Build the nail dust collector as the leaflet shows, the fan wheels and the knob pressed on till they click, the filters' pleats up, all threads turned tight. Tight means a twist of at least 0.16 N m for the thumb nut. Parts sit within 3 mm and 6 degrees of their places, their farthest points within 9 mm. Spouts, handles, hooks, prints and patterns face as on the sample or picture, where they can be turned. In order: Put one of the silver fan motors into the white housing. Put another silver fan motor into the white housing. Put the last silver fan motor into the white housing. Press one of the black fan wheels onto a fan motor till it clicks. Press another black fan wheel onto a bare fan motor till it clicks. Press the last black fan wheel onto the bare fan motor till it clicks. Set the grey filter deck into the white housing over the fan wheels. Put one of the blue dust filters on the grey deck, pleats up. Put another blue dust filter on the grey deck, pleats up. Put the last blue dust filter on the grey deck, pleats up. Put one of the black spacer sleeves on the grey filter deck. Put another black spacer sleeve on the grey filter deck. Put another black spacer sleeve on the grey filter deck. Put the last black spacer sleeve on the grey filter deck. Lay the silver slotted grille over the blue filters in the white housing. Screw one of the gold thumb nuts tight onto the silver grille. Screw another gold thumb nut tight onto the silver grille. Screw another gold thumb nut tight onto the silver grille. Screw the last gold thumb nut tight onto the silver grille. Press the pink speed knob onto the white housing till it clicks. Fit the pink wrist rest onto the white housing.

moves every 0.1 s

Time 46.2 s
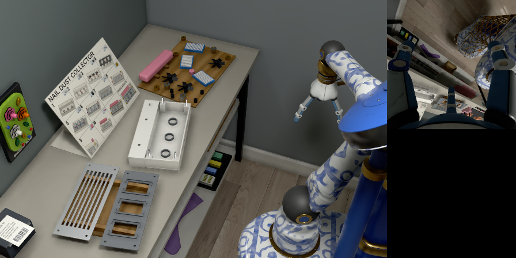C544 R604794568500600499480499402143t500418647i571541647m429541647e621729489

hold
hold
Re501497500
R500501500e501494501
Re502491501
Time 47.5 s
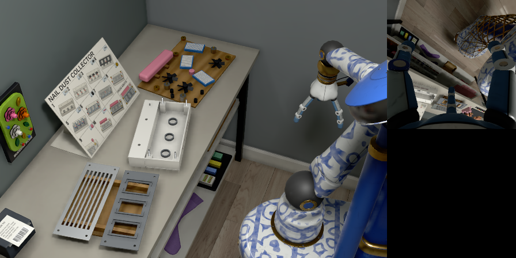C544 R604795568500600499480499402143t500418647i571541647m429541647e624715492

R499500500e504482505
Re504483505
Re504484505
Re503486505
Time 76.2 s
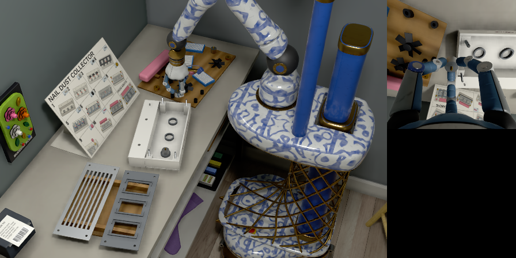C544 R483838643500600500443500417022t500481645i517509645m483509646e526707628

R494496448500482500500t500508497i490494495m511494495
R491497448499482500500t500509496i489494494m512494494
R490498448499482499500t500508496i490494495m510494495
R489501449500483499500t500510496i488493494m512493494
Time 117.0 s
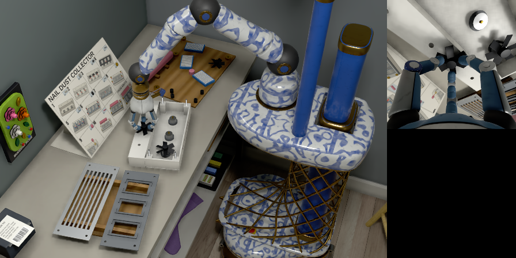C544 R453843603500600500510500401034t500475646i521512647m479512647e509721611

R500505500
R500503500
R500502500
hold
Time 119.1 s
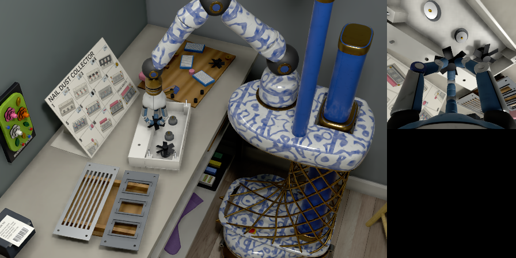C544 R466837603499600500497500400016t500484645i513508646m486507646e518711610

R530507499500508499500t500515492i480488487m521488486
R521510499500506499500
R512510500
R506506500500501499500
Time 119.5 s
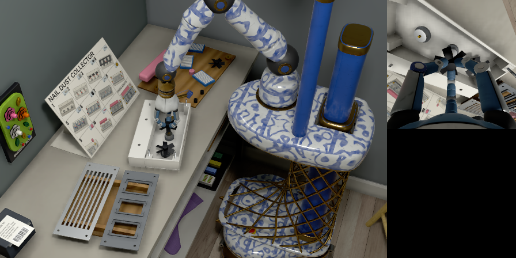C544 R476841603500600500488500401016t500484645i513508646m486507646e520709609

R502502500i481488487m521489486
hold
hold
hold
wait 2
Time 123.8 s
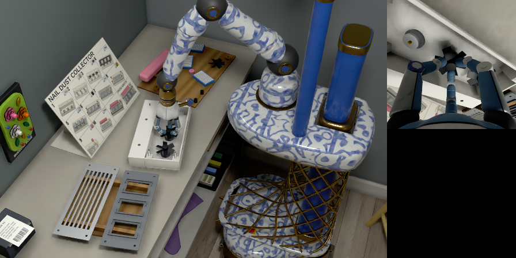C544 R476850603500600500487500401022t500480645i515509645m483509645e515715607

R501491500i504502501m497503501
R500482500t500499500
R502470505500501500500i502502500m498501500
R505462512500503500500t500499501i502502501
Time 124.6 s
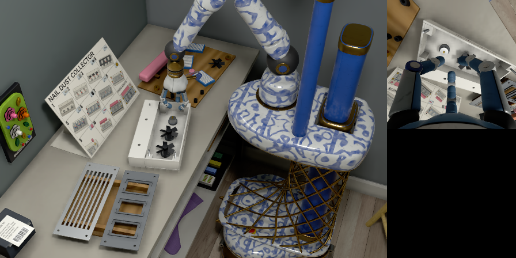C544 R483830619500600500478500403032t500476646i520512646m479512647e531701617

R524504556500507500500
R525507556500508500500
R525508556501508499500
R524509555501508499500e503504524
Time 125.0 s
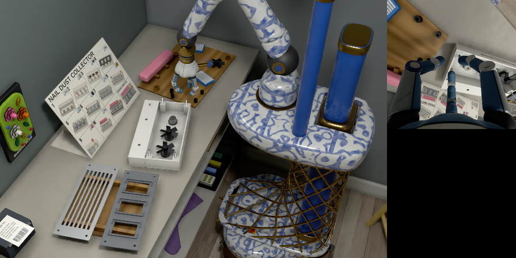C544 R494833646500600500466499406033t500476647i521512646m479512647e534701629

R524509555501508499500e503506525
R524508556501508500500e505507528
R524508556501508500500e506508530
R524508555501507500500e506509531
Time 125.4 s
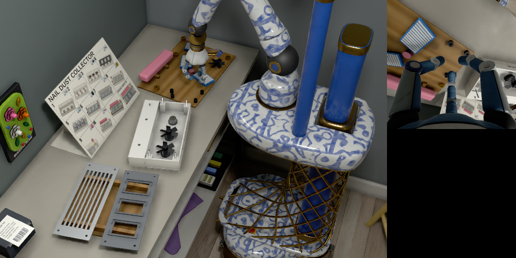C544 R503837666500600500456499410033t500476647i521512646m479512647e537704641

R525508555501507500500e507511531
R525508555501508500500
R525508555500508499500
R524509555500507499500
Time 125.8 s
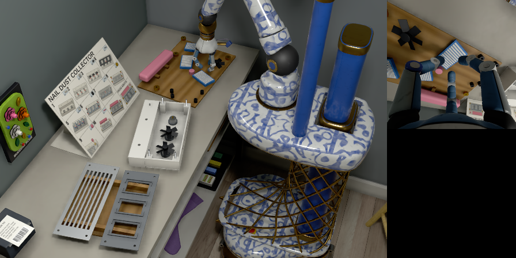C544 R514841693500600499445499416033t500476647i521512646m479512647e540709655

R522509552501506500500
R521509547501506500500
R518509539501505500500
R514510532501504500500
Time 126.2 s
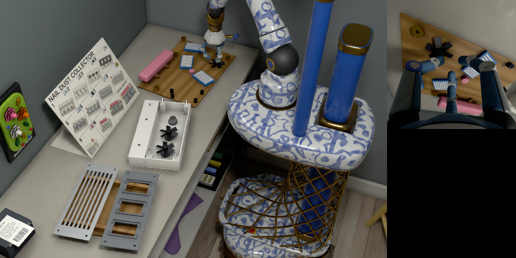C544 R522845711500600499439499421033t500476647i521512646m479512647e545716667

R509510522
R506509514501501500500
R503506507501501500500
hold
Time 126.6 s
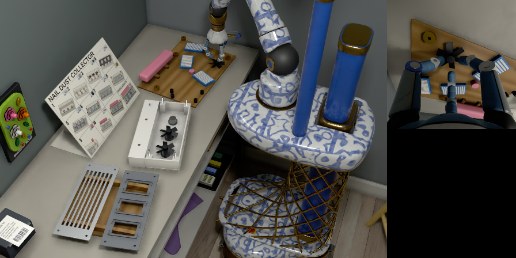C544 R524848717500600500437500422033t500476647i521512646m479512647e546720672

hold
hold
hold
R500504501500501500500
R500509501
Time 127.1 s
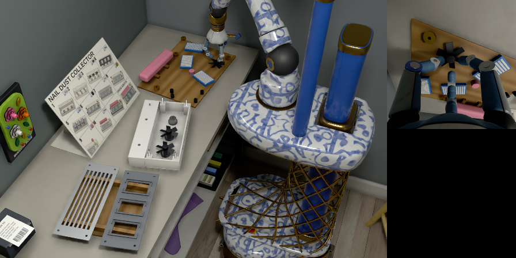C544 R524848717500600500437500422033t500476647i521512646m479512647e545721672

R500511501500501500500
R500511501500501500500
R500509500
R500507500
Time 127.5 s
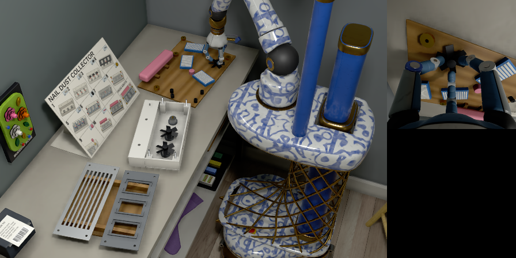C544 R524853717500600500436500423033t500476647i521512646m479512647e544724674

R500505500
R500504500
hold
hold
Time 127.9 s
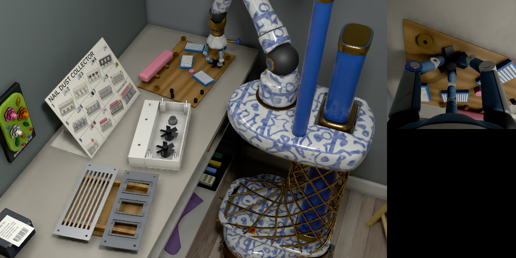C544 R524855717500600500436500423033t500476647i521512646m479512647e544725675

hold
hold
Rt500505500i495498500m505497500
Rt500511500i490495500m510494500
Rt500512500i490494500m510494500
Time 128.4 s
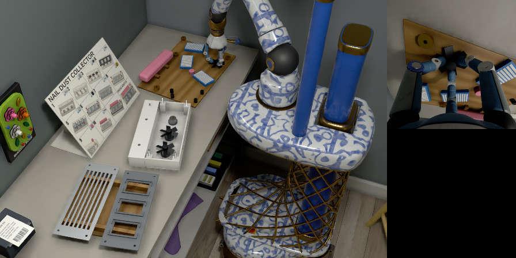C544 R524855717500600500436500423028t500478647i519511647m481511647e544725674

Rt500503499i496497498m505497498
Rt500511494i485491491m516491490
Rt500520487i475485481m526485480
Rt500524485i471484478m529483477
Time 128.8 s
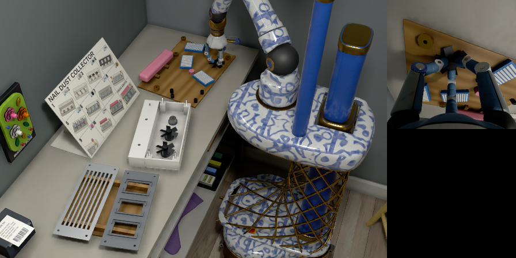C544 R524855717500600500436500423016t500484646i514508646m487508646e544725674

hold
R500496499i471484478
R499488499t500522487
R495481491500499500500
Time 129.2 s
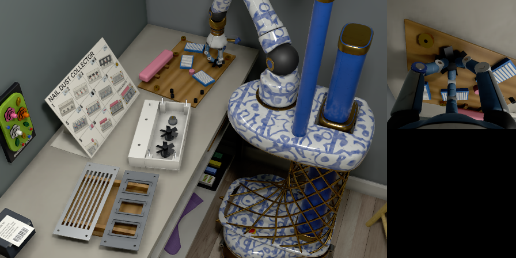C544 R524853717500600500436500423015t500485645i514508646m487508646e544723673

R489478477500496500500e494480479
R482479464500494500500
R476482453500493500500
R474485447499492500500
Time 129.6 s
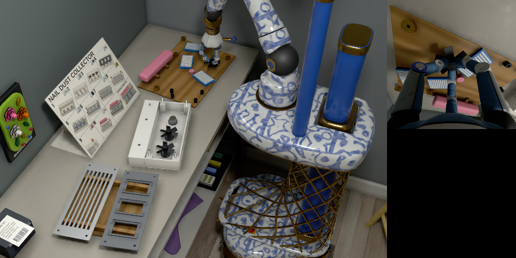C544 R518845706500600501441500419015t500485645i514508646m487508646e541714663

R472486445499491500500
R472487445499490500500
R472488445499490500500
R473488446499490500500
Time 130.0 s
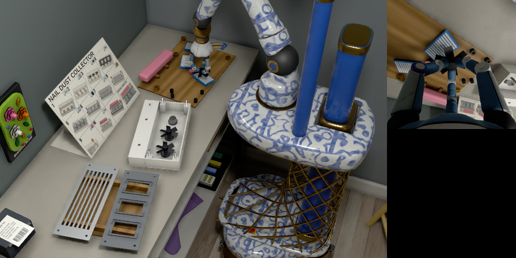C544 R506838680500600500454500411015t500485645i514508646m487508646e538707649

R472488446499490500500
R472488445500490500500
R473488445500490500500m527483479
R473489445499490500500e493494469
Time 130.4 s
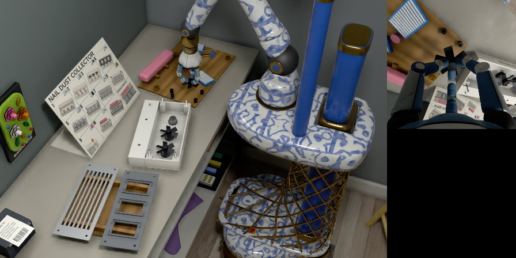C544 R496834659500600501466501406015t500485645i514508646m487508646e535702635

R472490445499491500500
R473495446499492500500
R475501450499492501500
R479510458499493501500
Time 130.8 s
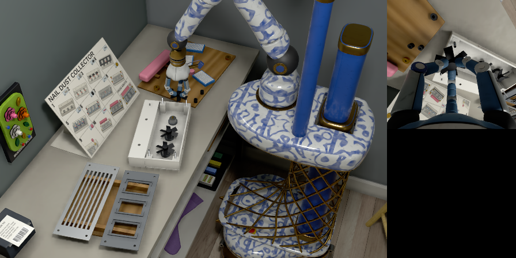C544 R484831634500600500480500402015t500485645i514508646m487508646e531702624

R484519469499494500500
R490522482499496500500
R495521492500497500500
R499514497500498501500
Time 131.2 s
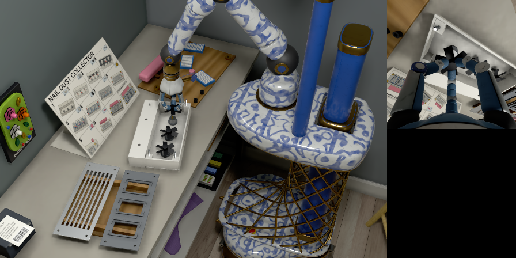C544 R479839625501600500486500401015t500485645i514508646m487508646e523708621

R500506499
hold
hold
hold
R500500500i470484477m527482479
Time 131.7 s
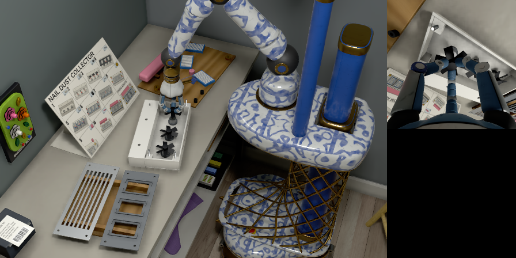C544 R479841624500600500487500401015t500485645i514508646m487508646e522708621

hold
hold
R499506500
R498513501
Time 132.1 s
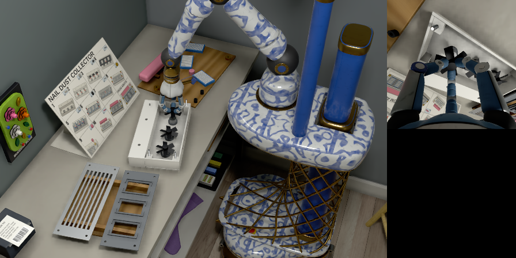C544 R479842624500600500487500401015t500485645i514508646m487508646e521709621

R498513501
R499510500
R500506500
R501505500
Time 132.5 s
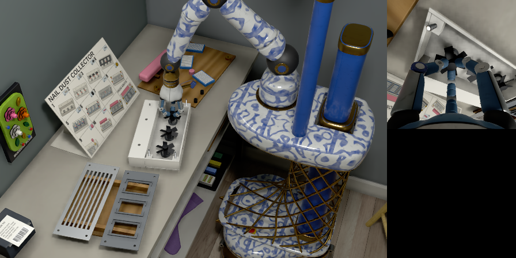C544 R478847624500600500487500401015t500485645i513508646m487507646e518712621

R501504500
R500504500
R500504500
R500505500
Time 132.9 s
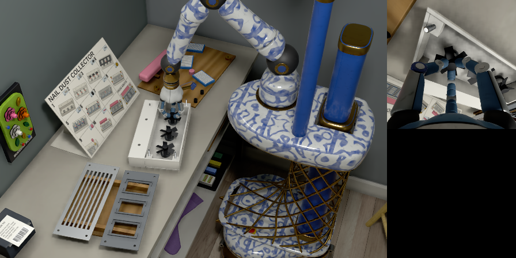C544 R479849624500600500487500401015t500485645i513508646m487507646e517713622

hold
hold
R500504500
R500508500
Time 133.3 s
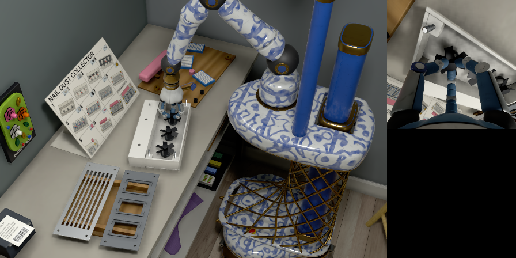C544 R479849624500600500487500401015t500485645i513508645m487507646e516714622

R500510500
R500513500i472483479m529484478
R500515500
R500516500
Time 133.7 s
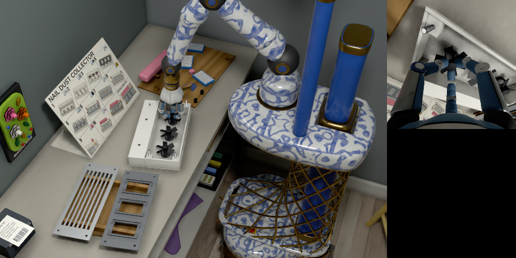C544 R479850624499600500487500401015t500485645i513508645m487507645e516714622

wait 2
R500513500
R500511500
R500508500
R500505500
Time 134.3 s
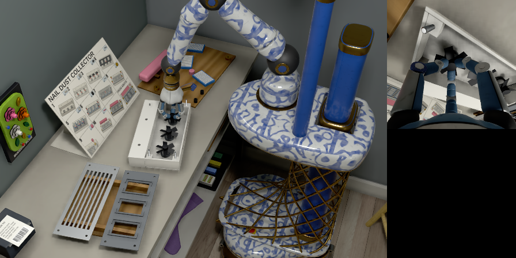C544 R479850624499600500487500401015t500485645i513508645m487507645e516714622

R500504500
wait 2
Rt500512494i485491491m516491491
R500503500t500500499i499500500m501500500
Rt500499500i501500500m499500500
Rt500499500i501501500m499501500
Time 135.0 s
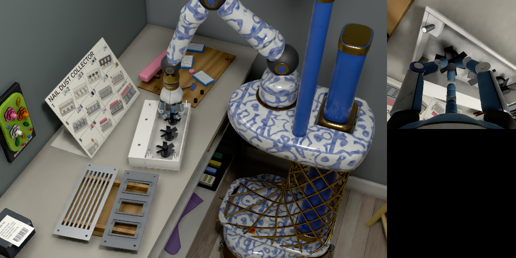C544 R479850624500600500487500401018t500483645i514509645m485507645e516714622

R501502500t500498500i502501500m498501500
R501501500t500497500i502501500m498502500
Rt500490501i509505501m491506501
R500499500t500481501i517509501m484511501
R500492500t500476501i524513501m477515500
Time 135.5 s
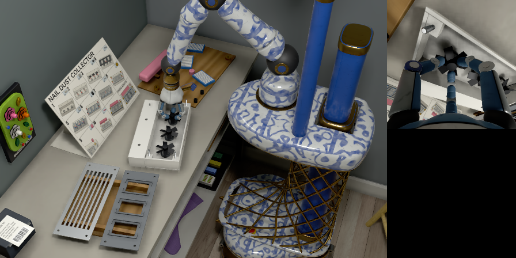C544 R479850624500600500487500401036t500473646i521513646m478512646e516714622

R499484498t500479500i521511500m481512500
R493480485t500484500i516509500m484509500
R485482470t500485500i513508500m487507500
R477488457501500499500t500484501i514508501m486508501
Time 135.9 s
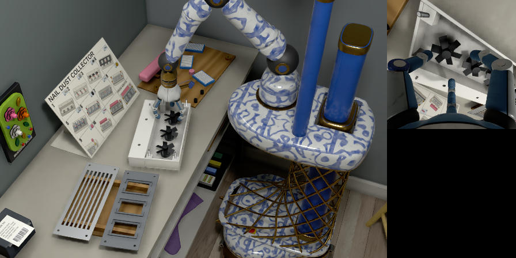C544 R476842618500600500487500401086t500449646i544525646m457525646e519710618

R474493450502501500500t500483500i515509500m485508500e492507462
R472497446502501500500t500484500i516509500m484509500e490511461
R472499445t500482500i516509500m484509500e490515464
R472500446501500500500t500486500i514508500m486508500e490518467
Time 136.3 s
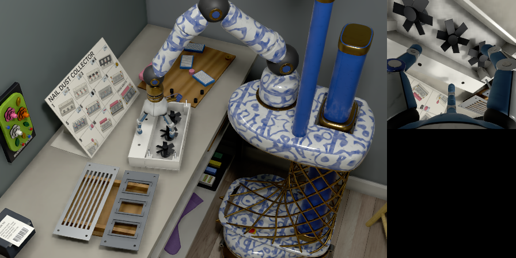C544 R466841599501600503486503401123t500430647i560535647m440534647e516715602

R472500446501500501500
R473500445502501501500t500496500i503502500
R474500445
R476500444501501500500
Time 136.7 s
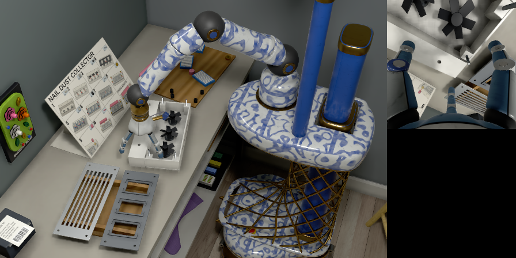C544 R453841573501600506485506401143t500418647i571541647m429541647e512724588

R480500443501500500500
R484501442501500501500
R489500441501501501500
R496500444501501501500
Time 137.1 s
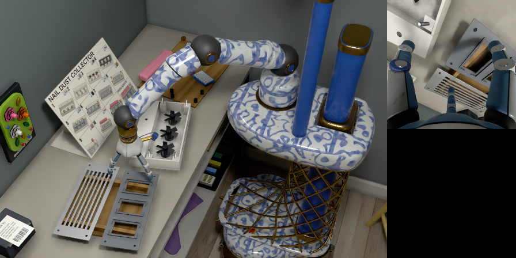C544 R447841549501600508484508402143t500418647i571541647m429541647e509737576

R501501448501500501500
R503503456
R503505464
R502508475500500500500
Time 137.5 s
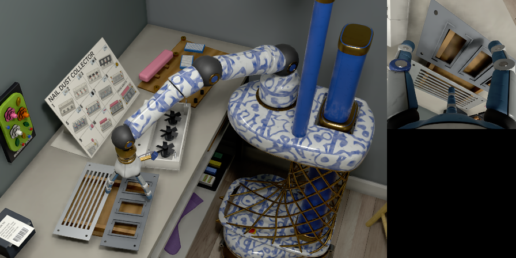C544 R448842531501600510484510402143t500418647i571541647m429541647e510749566

R501509484
R500506493
R500502498
hold
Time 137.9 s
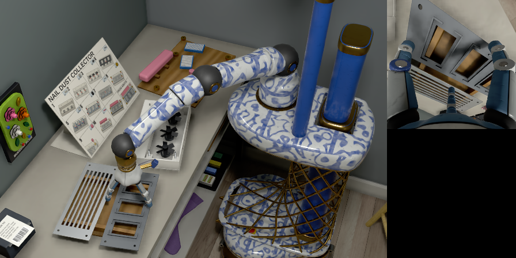C544 R448845525501599510484510402143t500418647i571541647m429541647e510754564

hold
Rt500499499i505503497m495503497
hold
hold
Ri502501499
